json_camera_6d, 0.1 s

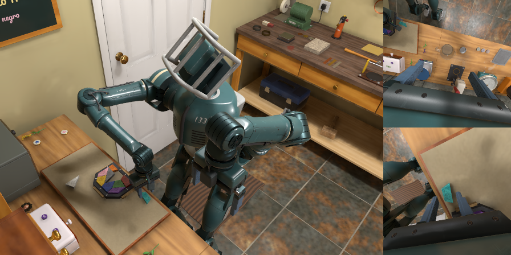R -185 260 1316, -5 74 67, -80 37 -47, 43. L 56 160 780, -4 73 68, 72 50 -49, 110. Base. Camera 1161, 4 -73 -68
{"right": {"position": [-0.185, 0.260, 1.316], "rotation": [0.596, 0.558, -0.578, -0.802, 0.372, -0.467], "gripper": 0.043}, "left": {"position": [0.056, 0.160, 0.780], "rotation": [0.695, -0.466, 0.547, 0.717, 0.495, -0.490], "gripper": 0.110}, "base": [0.000, 0.000, 0.000]}

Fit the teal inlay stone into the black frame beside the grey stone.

{"right": {"position": [-0.187, 0.268, 1.323], "rotation": [0.597, 0.558, -0.577, -0.801, 0.374, -0.467], "gripper": 0.038}, "left": {"position": [0.056, 0.160, 0.780], "rotation": [0.696, -0.466, 0.547, 0.717, 0.495, -0.490], "gripper": 0.110}, "base": [0.000, 0.000, 0.000]}
